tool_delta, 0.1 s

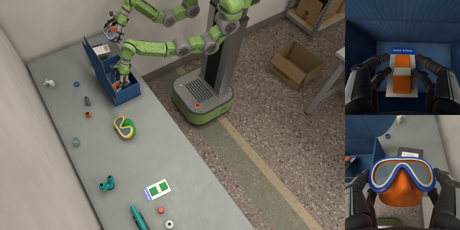R -371 1194 1374, -55 75 -36, -54 0 84, 126, tips 19 -73 146, 18 70 146, -18 52 148, -18 -63 150. L -319 1297 1069, -37 89 -24, -54 0 84, 55, tips 18 36 147, 18 -35 147, -18 -33 150, -18 34 150. Base. Camera 1378, 1 84 54, 100 -1 0

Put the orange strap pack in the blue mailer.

R500500499500500500498t500502500i500498501m500487501r500513503 L484500532500499500501t500500500i500500500m500508499r500492499 B500500500
